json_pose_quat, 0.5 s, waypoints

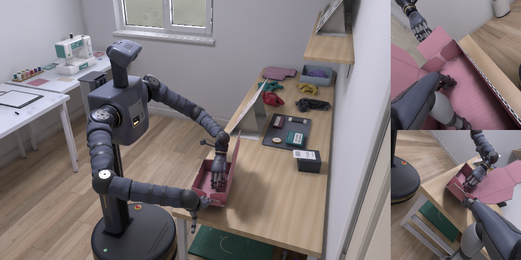R 551 -309 82, 12 1 -99, -12 99 0, 96, tips 14 -35 108, 21 129 108, 4 129 110, -12 129 106, -31 124 85. L 518 39 15, 2 -2 -100, -12 99 -2, 91, tips 15 7 124, 21 -97 126, 4 -100 124, -13 -99 122, -28 -99 105. Base. Camera 906 -1247 1085, -31 81 -50, 93 36 -1
{"right": {"position": [0.551, -0.309, 0.082], "rotation": [0.059, -0.059, 0.996, 0.003], "gripper": 0.096, "thumb": [0.014, -0.035, 0.108], "index": [0.021, 0.129, 0.108], "middle": [0.004, 0.129, 0.110], "ring": [-0.012, 0.129, 0.106], "little": [-0.031, 0.124, 0.085]}, "left": {"position": [0.518, 0.039, 0.015], "rotation": [0.008, -0.058, 0.998, -0.008], "gripper": 0.091, "thumb": [0.015, 0.007, 0.124], "index": [0.021, -0.097, 0.126], "middle": [0.004, -0.100, 0.124], "ring": [-0.013, -0.099, 0.122], "little": [-0.028, -0.099, 0.105]}, "base": [0.000, 0.000, 0.000]}

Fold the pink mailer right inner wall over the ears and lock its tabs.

{"right": {"position": [0.537, -0.314, 0.082], "rotation": [-0.003, -0.055, 0.998, 0.026], "thumb": [0.015, -0.020, 0.119], "index": [0.021, 0.104, 0.126], "middle": [0.004, 0.104, 0.126], "ring": [-0.012, 0.104, 0.122], "little": [-0.028, 0.104, 0.102]}, "left": {"position": [0.516, 0.043, -0.004], "rotation": [0.000, -0.058, 0.998, 0.000], "gripper": 0.076, "thumb": [0.015, 0.002, 0.125], "index": [0.021, -0.097, 0.125], "middle": [0.004, -0.098, 0.125], "ring": [-0.013, -0.100, 0.122], "little": [-0.028, -0.100, 0.105]}}
